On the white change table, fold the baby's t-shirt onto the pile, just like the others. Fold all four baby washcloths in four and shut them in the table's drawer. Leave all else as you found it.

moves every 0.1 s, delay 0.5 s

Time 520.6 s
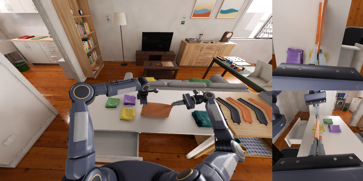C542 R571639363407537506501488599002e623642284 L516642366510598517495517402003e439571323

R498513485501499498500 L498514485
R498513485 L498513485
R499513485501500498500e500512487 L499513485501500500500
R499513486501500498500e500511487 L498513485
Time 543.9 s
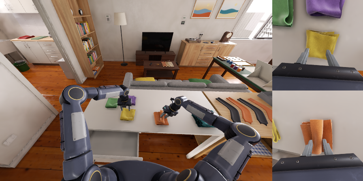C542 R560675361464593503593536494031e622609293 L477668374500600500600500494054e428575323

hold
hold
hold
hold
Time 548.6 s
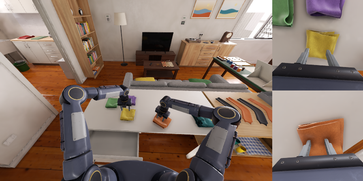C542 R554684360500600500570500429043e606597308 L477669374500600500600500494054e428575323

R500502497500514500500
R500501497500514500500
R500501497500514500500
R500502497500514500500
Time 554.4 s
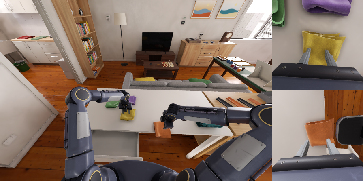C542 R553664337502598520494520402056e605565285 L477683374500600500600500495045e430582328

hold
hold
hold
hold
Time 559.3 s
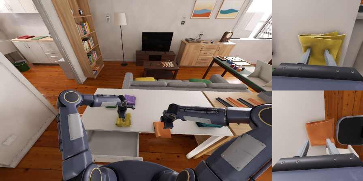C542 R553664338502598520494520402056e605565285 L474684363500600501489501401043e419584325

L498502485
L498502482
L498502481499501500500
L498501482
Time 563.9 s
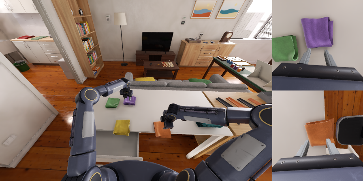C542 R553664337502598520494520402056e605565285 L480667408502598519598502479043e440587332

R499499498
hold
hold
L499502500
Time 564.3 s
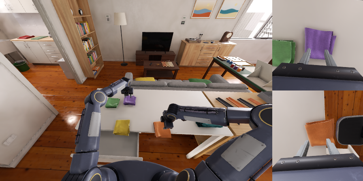C542 R553664337502598520494520402056e605565285 L481669416502598521600499494043e446593335

L497506501
L495510503500500501500
L495511504
L497513503
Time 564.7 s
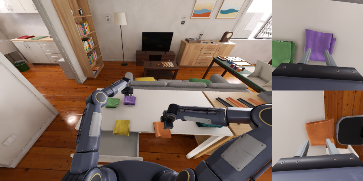C542 R553664337502598520494520402056e605565285 L481669417502597522600499494043e446593335

L498513502
L499514501
L499513501
L499512500
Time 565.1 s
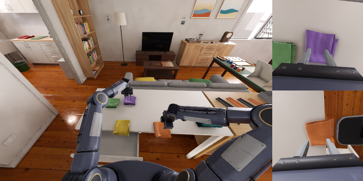C542 R553664337502598520494520402056e605565285 L479674418501598522600500494043e447597336

L499508500
L499504499
hold
hold
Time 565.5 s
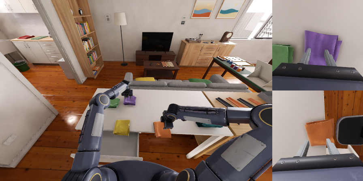C542 R553664337502598520494520402056e605565285 L479681419501598522600500494043e448601337

hold
L500499499500501500500
L500500499
L500501499500500500500
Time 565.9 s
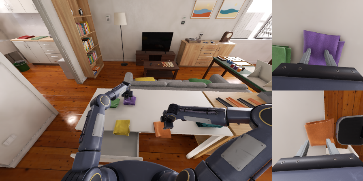C542 R553664337502598520494520402056e605565285 L479682420501597522600500494043e448603337

L499501500
hold
L499501499
hold
L500501496
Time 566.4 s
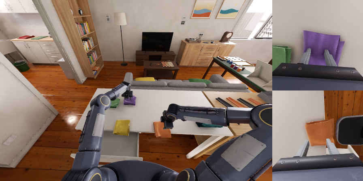C542 R553664337502598520494520402056e605565285 L479683420501598522600500494043e448603337

L502501490498501500500
L504502483496503501500
L507502478495504501500
L508502475494505501500
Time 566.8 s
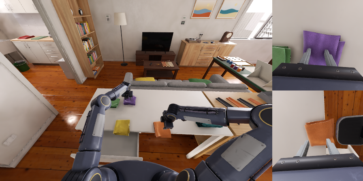C542 R553664337502598520494520402056e605565285 L479683420501598522600500494043e448604337

L508503474493505501500
L508503477493504500500
L509503478493504500500
L510502480494506501500
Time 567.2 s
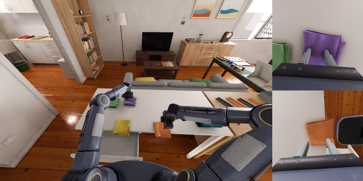C542 R553664337502598520494520402056e605565285 L481683414501598518600501490043e447600337

L510502481495508501500
L511503483496510500500
L511502486497513500500
L511502487498514501500
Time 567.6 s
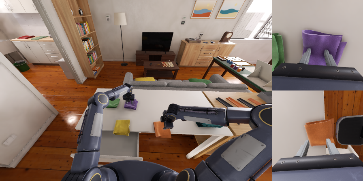C542 R553664337502598520494520402056e605565285 L484684404501600508598501483043e447598336

L511502488499514500500
L512502489499514500500
L512502489498515500500
L512502489498515500500
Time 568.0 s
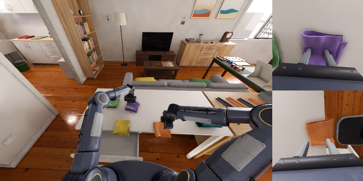C542 R553664337502598520494520402056e605565285 L488684399500600503595501469043e448596336

L511502489499514500500
L511502490499514500500
L510502490499514500500
L509502490499514500500
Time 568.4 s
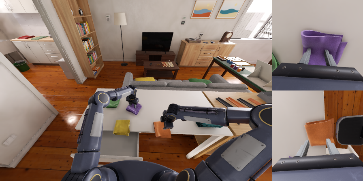C542 R553664337502598520494520402056e605565285 L493684395500600502586501450043e449595336

L509501490499514500500
L510502490500514500500
L510502491500514500500
L509501492499515500500
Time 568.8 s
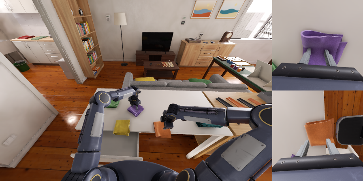C542 R553664337502598520494520402056e605565285 L498684390500600501572501431043e450595335

L509502492499515499500
L509502492500514499500
L509501491500514500500
L508501491500514500500
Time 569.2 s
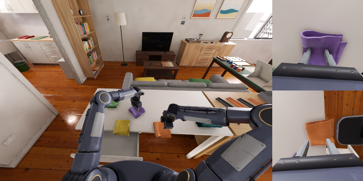C542 R553664337502598520494520402056e605565285 L501684388500600501559501419043e451594335

L508502491500514500500
L507502491500515500500
L507502491499515500500
L506501490499514499500
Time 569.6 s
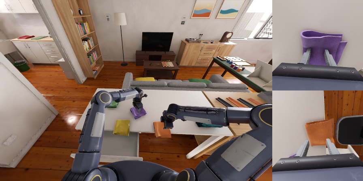C542 R553664337502598520494520402056e605565285 L505684385500600500540500408043e453594335

L506502489500514499500
L505502488500513500500
L505502486500513500500
L505501484499511500500
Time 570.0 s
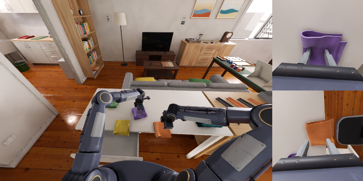C542 R553664337502598520494520402056e605565285 L508684382499600500519500402043e453594335

L504502481499508500500
L503502477500507500500
L502501475500507500500
L501502476499506500500
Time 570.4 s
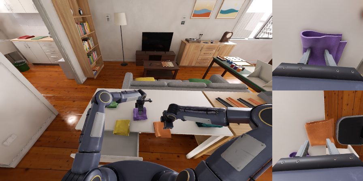C542 R553664337502598520494520402056e605565285 L510684377500600501498501400043e453592335

L500502479499505500500
L500502485
hold
hold
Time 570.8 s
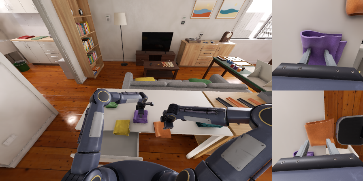C542 R553664337502598520494520402056e605565285 L512684369500600501488501401043e452589333

hold
L499502496
L499502493
L499501489
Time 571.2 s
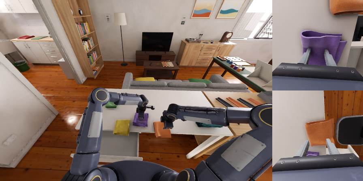C542 R553664337502598520494520402056e605565285 L512684363500600500484500401043e451587332

L499501485
L499502483
L499502482
L499502483
L498501483
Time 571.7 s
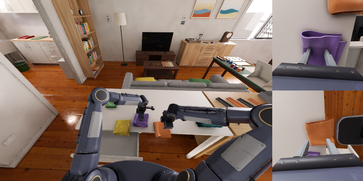C542 R553664337502598520494520402056e605565285 L512684361500600500484500401043e451586332

L498501482
L499502482
L499502483499501500500
L499501483
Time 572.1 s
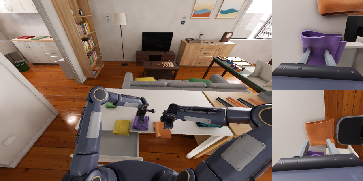C542 R553664337502598520494520402056e605565285 L512684355500600500484500401043e450583331

L499501484
L499502486
L499502491
hold
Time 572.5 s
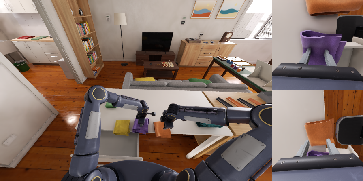C542 R553664337502598520494520402056e605565285 L511684348500600500483500401043e450580330

hold
hold
hold
L499498499500500500500
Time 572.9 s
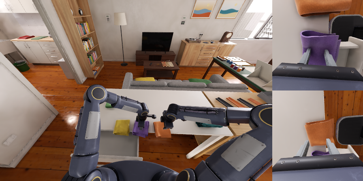C542 R553664337502598520494520402056e605565285 L511684343500600500483500401043e450578329

L499490498
L498481498500498499500
L495473502500495499500
L490469506500491500500
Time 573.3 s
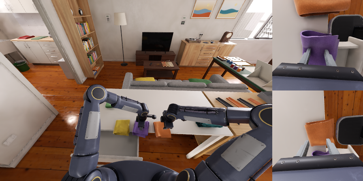C542 R553664337502598520494520402056e605565285 L511684343500600500483500401043e450578328

L481469515501488500500
L473472523501486500500
L468478527501485500500
L467485528501485500500
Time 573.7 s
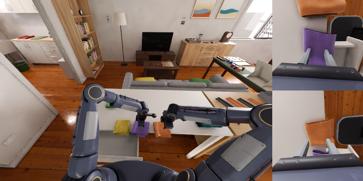C542 R553664337502598520494520402056e605565285 L510677343501600500487500401043e448573326

L468493525501485499500
L470497523501484499500e483503498
L471499521501484500500
L471500521501485500500
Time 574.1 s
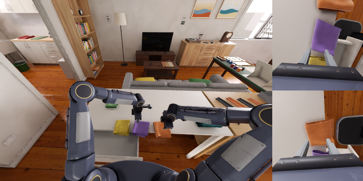C542 R553664337502598520494520402056e605565285 L500665353501600501507501400043e439567320

L471500521501485499500
L471499520501484499500
L470499521501484499500
L470499520501484499500
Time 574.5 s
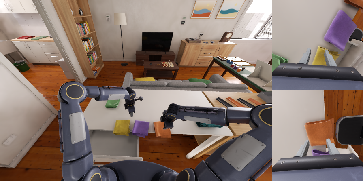C542 R553664337502598520494520402056e605565285 L487663363501600503531502405043e432567319

L470500520501484500500
L471500520501484500500
L473500519501485499500
L473499520501485499500
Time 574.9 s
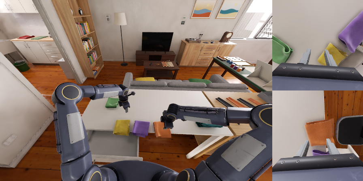C542 R553664337502598520494520402056e605565285 L474663373502600504552503415043e427568318

L473499520501484499500
L475499519501484500500
L476499519501484500500
L478500519501484499500e496513507
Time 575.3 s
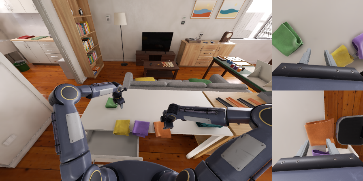C542 R553664337502598520494520402056e605565285 L462663382502600505571503430043e424570318

L479501520501484499500
L479503521501485499500
L480506521501485499500
L481510521501484499500
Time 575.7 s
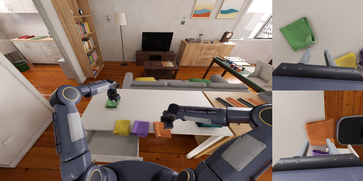C542 R553664337502598520494520402056e605565285 L449663392501600507588502452043e423573320

L484514519501484499500
L487517516501485499500
L491523512501489499500
L494527508501494500500
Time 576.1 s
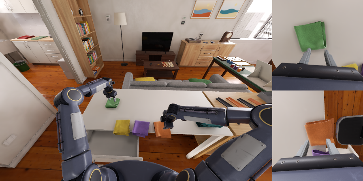C542 R553664337502598520494520402056e605565285 L440665402501600508597501474043e422580324

L497529505
L499525502
L500515500
hold
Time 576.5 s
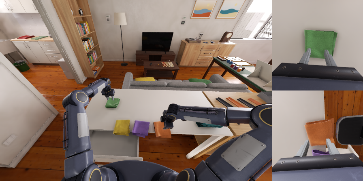C542 R553664337502598520494520402056e605565285 L435674409501600509600500493043e424590329

hold
hold
L500500499
L500501499
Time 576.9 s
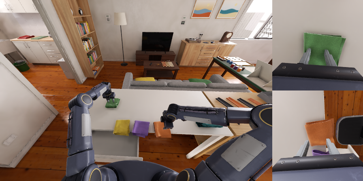C542 R553664337502598520494520402056e605565285 L435683410500600509600500494043e425596332

hold
L500501499
hold
L500501499
L500501498
L500502495500503500500
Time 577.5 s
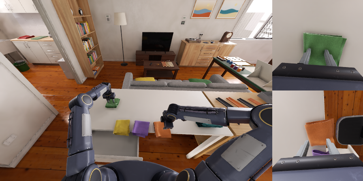C542 R553664337502598520494520402056e605565285 L435683410500600509600500494043e425597332

L499502491499507500500
L498501485498510500500
L498502481497513501500
L498502481497514501500
L498502482497514501500
L497502482497514501500
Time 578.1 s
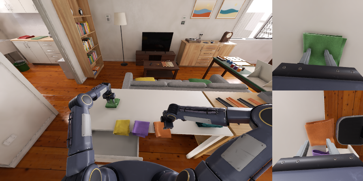C542 R553664337502598520494520402056e605565285 L435684409501600509600500491043e424596331

L497502482497514501500
L498502484498515500500
L498502485498515500500
L498502486498514501500
